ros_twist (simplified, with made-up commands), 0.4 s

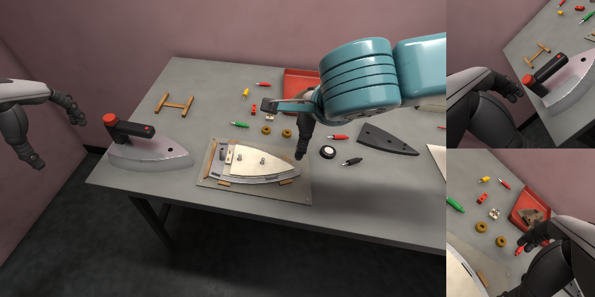R 492 -201 879, -1 -2 -100, 91 -42 0, 80, tips 15 -1 124, 24 94 125, 7 94 126. L 479 245 937, 0 0 -100, -96 29 0, 84, tips 15 3 124, 24 -96 125, 7 -97 125. Base. Camera 213 -8 1202, 63 -7 -77, -10 -99 0

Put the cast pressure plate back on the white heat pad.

right_twist: {linear: {x: 0.035, y: -0.267, z: -0.024}, angular: {x: 0.02, y: 0.00, z: -0.34}}
right_gripper: {position: 0.081}
right_thumb: {thumb_x: 0.000, thumb_y: 0.000, thumb_z: 0.000}
right_index: {index_x: 0.000, index_y: 0.000, index_z: 0.000}
right_middle: {middle_x: 0.000, middle_y: 0.000, middle_z: 0.000}
left_twist: {linear: {x: 0.000, y: 0.000, z: 0.000}, angular: {x: 0.00, y: 0.00, z: 0.00}}
left_gripper: {position: 0.084}
left_thumb: {thumb_x: 0.000, thumb_y: 0.000, thumb_z: 0.000}
left_index: {index_x: 0.000, index_y: 0.000, index_z: 0.000}
left_middle: {middle_x: 0.000, middle_y: 0.000, middle_z: 0.000}
cmd_vel: {linear: {x: 0.000, y: 0.000}, angular: {z: 0.000}}
